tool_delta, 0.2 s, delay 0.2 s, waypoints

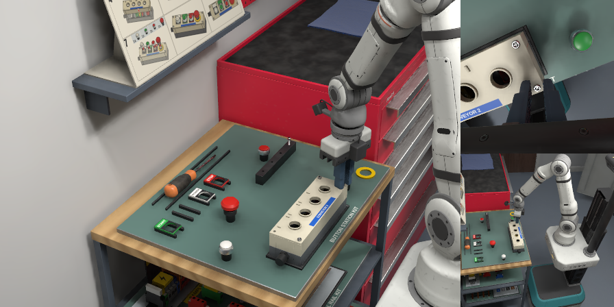R 221 911 1290, 0 100 1, 76 0 65, 14. Base. Camera 1799, -2 54 84, 100 3 0

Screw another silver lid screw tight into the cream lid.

R500500501500500409500 B500500500
